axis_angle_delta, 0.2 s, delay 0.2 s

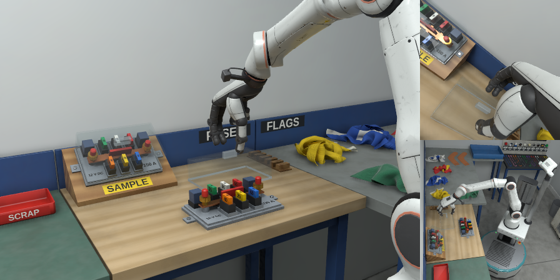R 401 -571 112, 1 -2 -100, 64 -77 2, 73, tips 22 19 177, 33 113 178, 9 114 178, -14 57 94, -30 56 84. Base. Camera 310 536 415, 12 -96 -26, -99 -12 -2

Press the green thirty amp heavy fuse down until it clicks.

position: 2.8 8.0 1.6; rotation: -0.06 0.53 -0.85 1.8; thumb: 0.0 0.0 0.0; index: 0.0 0.0 0.0; middle: 0.0 0.0 0.0; ring: 0.0 0.0 0.0; little: 0.0 0.0 0.0
